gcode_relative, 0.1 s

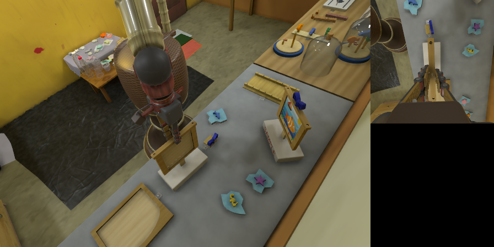R 531 -319 1037, 0 -1 -100, 99 -12 0, 15. Base. Camera 853 -519 1577, -48 38 -79, 74 66 -13

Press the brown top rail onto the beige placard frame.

G91 G1 X0.0 Y0.0 Z0.0 A0.0 B0.0 C0.0 S28.2
